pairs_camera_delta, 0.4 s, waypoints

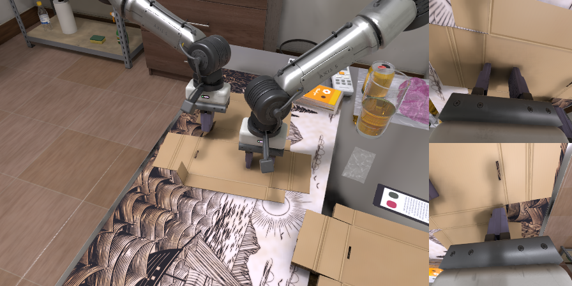R -17 -47 857, -4 82 57, -97 -16 16, 0. L 104 41 801, 1 72 70, -97 -15 17, 36. Base. Camera 605, 0 -72 -70

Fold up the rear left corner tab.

R: position x=-20 y=-4 z=-18 rotation rx=-0.1 ry=+0.0 rz=+0.1 grip=+1 | L: position x=+2 y=+4 z=+7 rotation rx=+0.1 ry=-0.3 rz=+0.3 grip=+1 | base forward=+0 left=-1 turn_left=+0.0
